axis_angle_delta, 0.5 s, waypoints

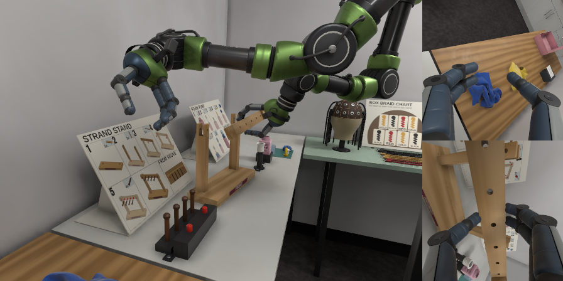R 535 30 262, 88 -16 -45, 46 -2 89, 34, tips 0 -26 145, 12 25 147, -12 25 147. L 598 525 364, -40 63 -66, 49 76 42, 45, tips 0 32 145, 12 -31 147, -12 -31 147. Base. Camera 328 928 442, 33 -91 -25, -94 -35 3

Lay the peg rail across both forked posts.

right position: 9.6 -1.0 4.7; rotation: -0.03 -1.00 -0.01 24.9; gripper: 1.9; thumb: 0.0 2.4 -0.9; index: 0.0 -2.1 -0.7; middle: 0.0 -2.1 -0.7
left position: 0.0 0.0 0.0; gripper: 4.6; thumb: 0.0 0.1 0.0; index: 0.0 -0.1 0.0; middle: 0.0 0.0 0.0
base: 0.0 0.0 0.0
